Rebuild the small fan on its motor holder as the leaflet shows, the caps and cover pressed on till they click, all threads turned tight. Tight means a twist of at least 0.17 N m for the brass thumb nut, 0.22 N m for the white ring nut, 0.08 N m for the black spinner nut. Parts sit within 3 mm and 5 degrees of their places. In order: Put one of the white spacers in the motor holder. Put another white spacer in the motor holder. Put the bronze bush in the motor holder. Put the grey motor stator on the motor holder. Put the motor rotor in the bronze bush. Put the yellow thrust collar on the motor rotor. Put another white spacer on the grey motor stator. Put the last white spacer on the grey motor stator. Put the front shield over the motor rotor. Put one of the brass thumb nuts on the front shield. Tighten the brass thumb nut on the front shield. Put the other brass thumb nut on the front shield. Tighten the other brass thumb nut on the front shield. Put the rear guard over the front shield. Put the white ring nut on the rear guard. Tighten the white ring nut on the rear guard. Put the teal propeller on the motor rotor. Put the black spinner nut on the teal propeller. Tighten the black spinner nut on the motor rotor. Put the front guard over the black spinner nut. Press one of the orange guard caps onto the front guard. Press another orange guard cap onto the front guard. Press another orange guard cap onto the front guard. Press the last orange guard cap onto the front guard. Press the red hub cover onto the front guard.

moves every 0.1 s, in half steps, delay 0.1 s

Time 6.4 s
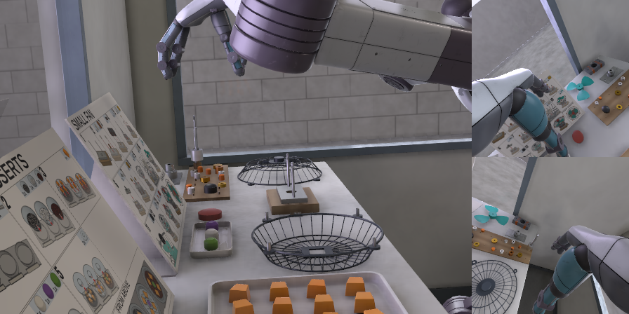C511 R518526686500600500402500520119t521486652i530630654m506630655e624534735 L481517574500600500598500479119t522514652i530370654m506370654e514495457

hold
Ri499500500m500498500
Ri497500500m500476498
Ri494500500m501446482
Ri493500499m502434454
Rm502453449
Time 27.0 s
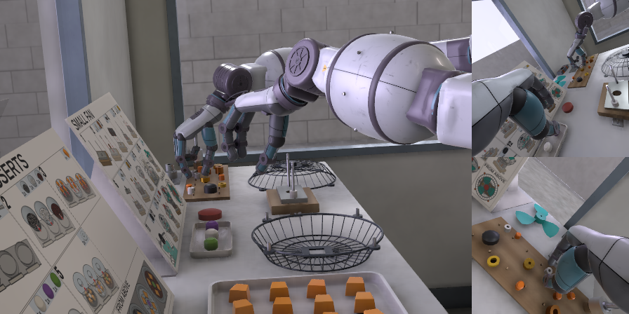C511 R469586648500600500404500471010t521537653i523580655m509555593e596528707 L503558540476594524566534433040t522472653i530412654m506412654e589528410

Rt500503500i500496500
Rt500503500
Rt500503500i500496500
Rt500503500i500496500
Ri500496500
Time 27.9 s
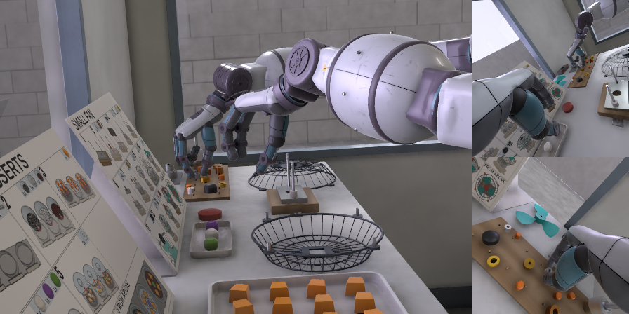C511 R469586648500600500404500471004t521540653i524574655m509555592e596528707 L503558540476594524566534433040t522472653i530412654m506412654e589528410

R500492500t501505499i501495499m500500496
R500480498m500500496e498486500
R500464498t500505499m500500496
R500454500m500500496
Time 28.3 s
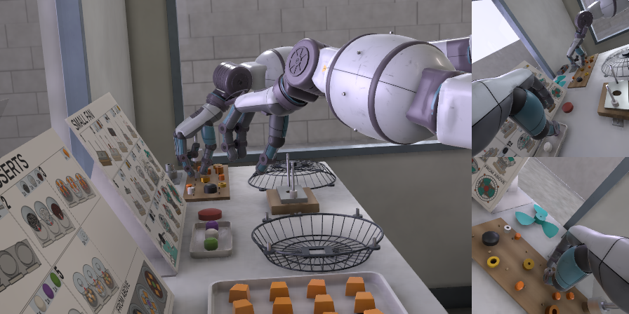C511 R469583648500600500404500471002t522541653i524573655m509554586e596526707 L503558541476594524566534433040t522472653i530412654m506412654e589528410

R500458500m500500497
R500478500
Rt501505499m500501498
R498500500
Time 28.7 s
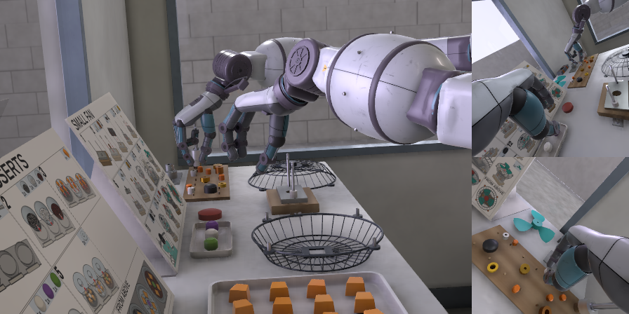C511 R469577648500600500404500471002t521542653i524573655m509554583e596525707 L503558540476594524566534433040t522472653i530412654m506412654e589528410

hold
hold
hold
R514484485
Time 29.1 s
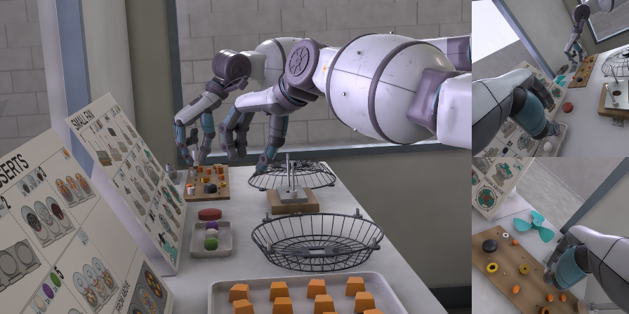C511 R469577648500600500404500471002t522542653i524573655m509555582e596525707 L503558540476594524566534433040t522472653i530412654m506412654e589528410

R529468469500496500500
R554460446500494500500
R571466431502492500500m500500499e523482516
R582472421500492500500e523482516
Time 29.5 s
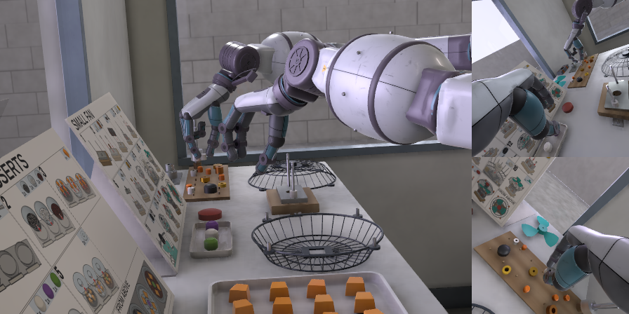C511 R476571641500600500405500469002t522542653i524573655m509555582e598523709 L503558540476594524566534433040t522472653i530412654m506412654e589528410

R581472419500492498500e518484513
R583474419500492498500e514490510
R581472419500492498500e512488508
R583472419500490498500e507488505
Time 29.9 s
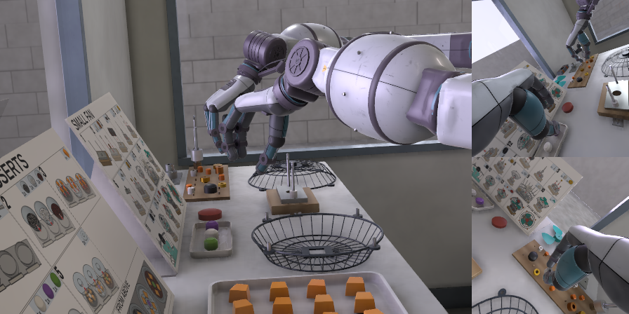C511 R495565623499600501407499463002t522542653i524573655m509555581e603520712 L503558540476594524566534433040t522472653i530412654m506412654e589528410

R581470417500490498500e498488498
R583474417499492496500e496488499
R581472417497492496500
R581472419498492498500
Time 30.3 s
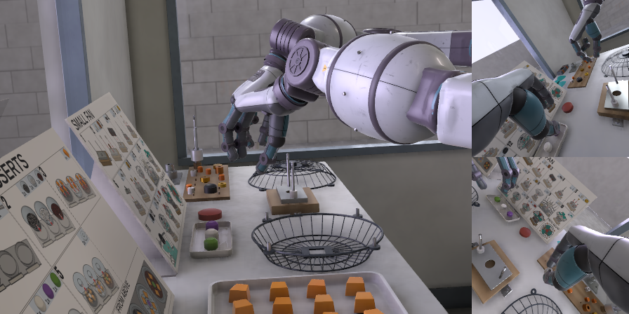C511 R509560609499600501409500458002t522542653i524573655m509555581e603518712 L503558540476594524566534433040t522472653i530412654m506412654e589528410

R578476424500492498500
R559500441500494498500
R536522463500496498500
R515526483
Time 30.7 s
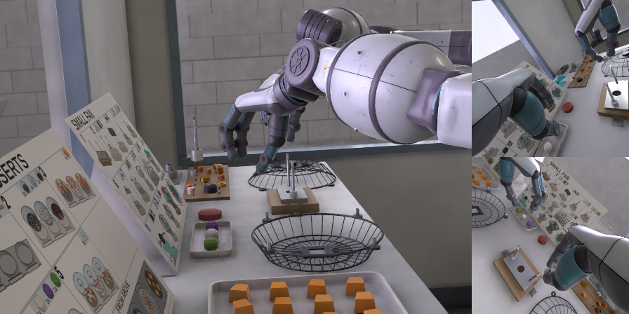C511 R524558595499600501411500454002t522542653i524573655m509555581e599517710 L503558540476594524566534433040t522472653i530412654m506412654e589528410

R505512495500498498500e500500502
Re500492500
hold
hold
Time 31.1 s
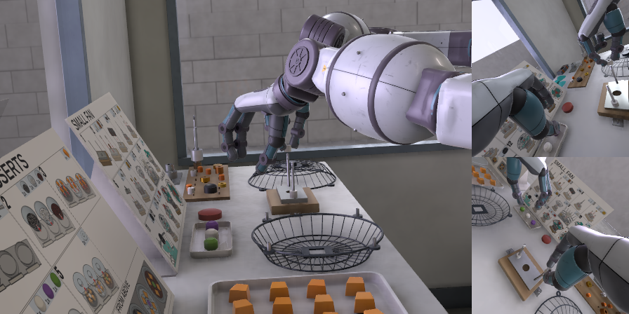C511 R525560594500600501412500453002t522542653i524573655m509555581e599517710 L503558540476594524566534433040t522472653i530412654m506412654e589528410

R500504500
R498508500
R500512500
R500510500
